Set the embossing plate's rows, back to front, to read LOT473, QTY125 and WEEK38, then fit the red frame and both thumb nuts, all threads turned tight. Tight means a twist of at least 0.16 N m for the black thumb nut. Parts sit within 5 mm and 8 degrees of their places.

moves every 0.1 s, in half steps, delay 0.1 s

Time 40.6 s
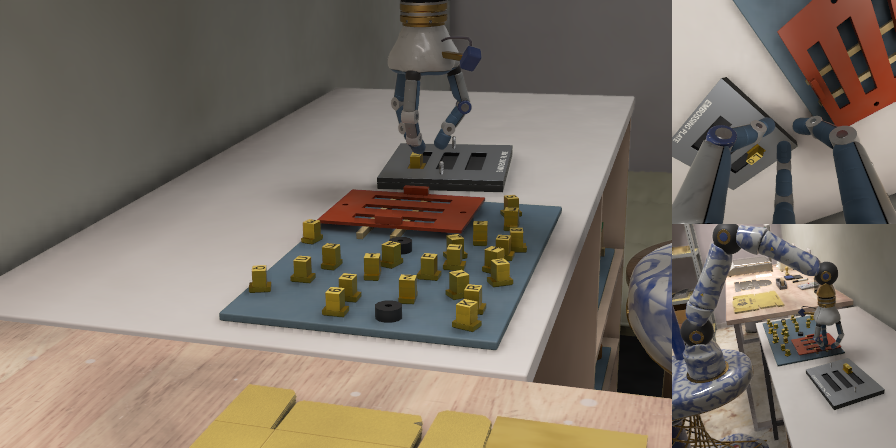C518 R527580584500600500401500485025t500479647i517510646m483510646e584485537

R502500406500420500500
R502498406498420499500
R503498407498420499500
R502500409498420499500
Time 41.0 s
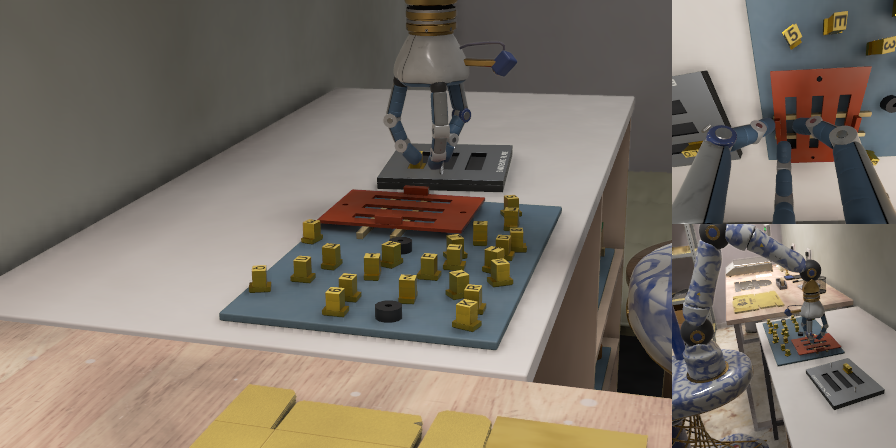C518 R527580565500600500426500433025t500479647i517510646m483510646e592481531

R502500406500420500500
R503500407500420500500
R503498407498420499500
R503498407498420499500
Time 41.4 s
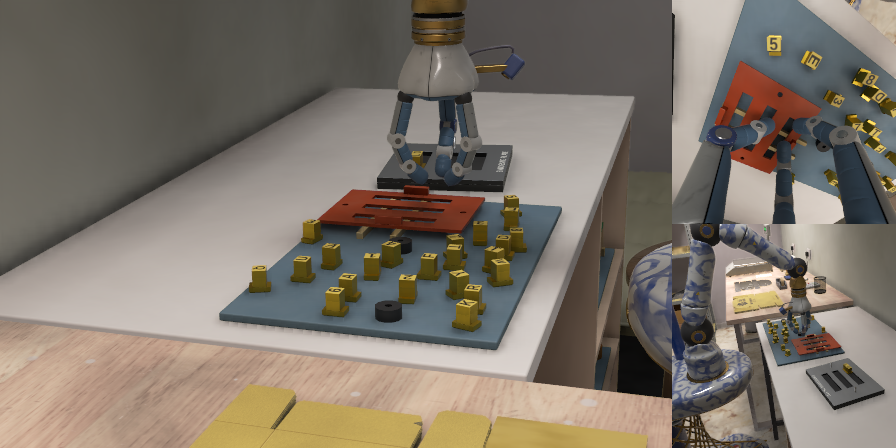C518 R527580545500600501475501403025t500479647i517510646m483510646e597478527

R500500408498422499500
R503500407497420500500
R504502410497422500500
R503504420500432500500
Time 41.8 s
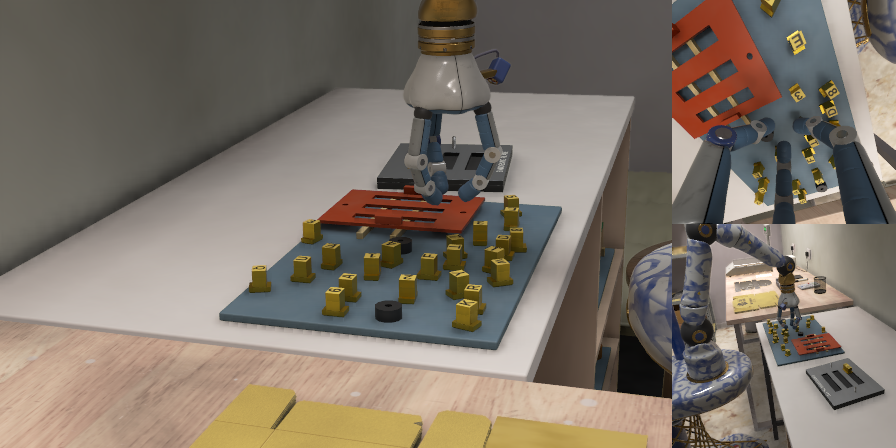C518 R528580526500600500531500405025t500479647i517510646m483510646e599478524

R502510434500444500500
R501518454498462499500
R501522477497478500500
R500518490
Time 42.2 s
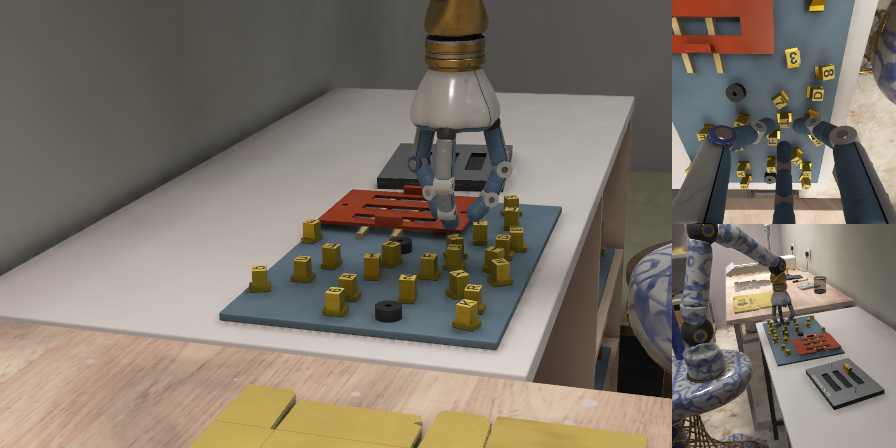C518 R528582512500600501567500426025t500479647i517510646m483510646e597478522

R500510497500498500500
R500506500
hold
hold
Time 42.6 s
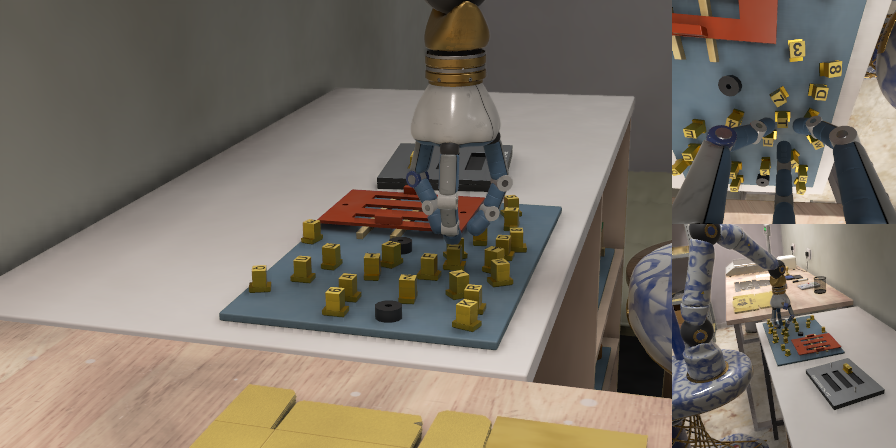C518 R528585511500600500570500429025t500479647i517510646m483510646e596479522

hold
hold
R500516503t500505500i497498500m504498500e494502492
R499534504
R499536502499498502500t500505500i497498500m504498500
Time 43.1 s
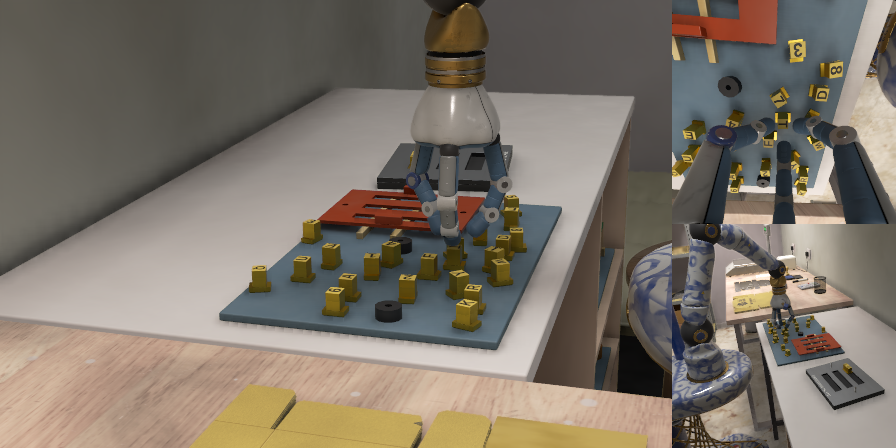C518 R528586511500600500570500429024t500480647i517510646m483510646e595479521

R499524502t500503500i496498500m503498500
Rt500503499i498499499m503498499
Rt500505497i494496497m506496496
Rt500506497i494496496m506496496
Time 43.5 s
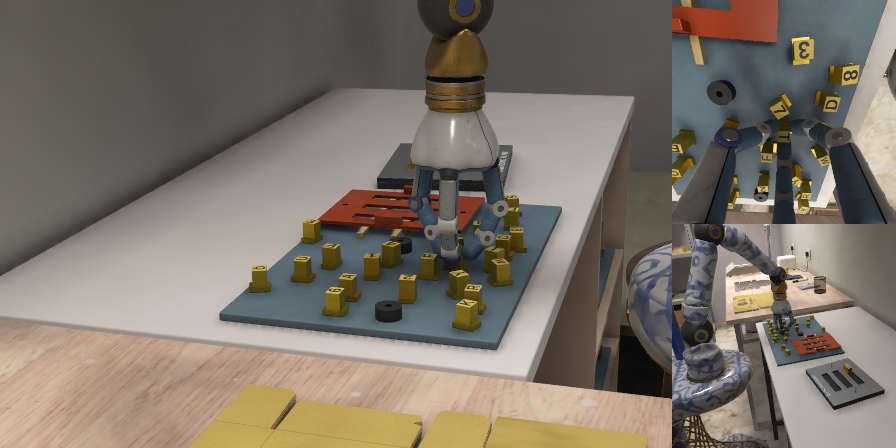C518 R528591511500600500571500429015t500485647i514508646m487508646e592480521

hold
R500500500t500504498i495496497m504498498
hold
hold
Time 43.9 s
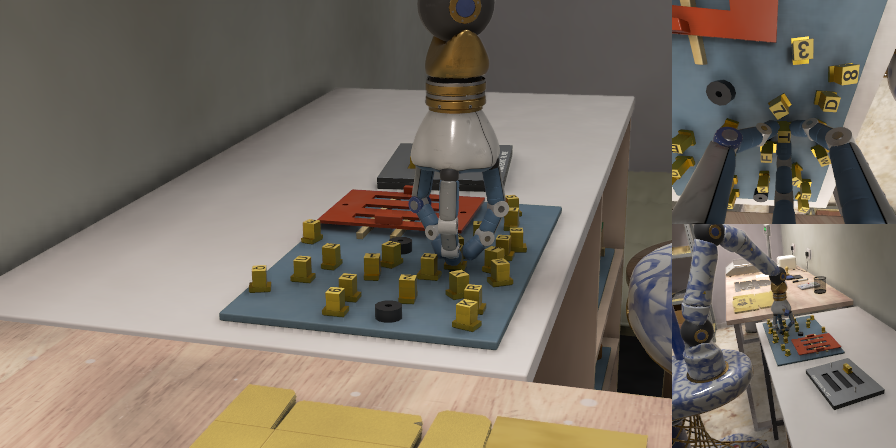C518 R528592511500600500571500429013t500486646i513508645m488507645e592480521

R500490500
R500478500
R500456503500504500500
R500442510501508498500
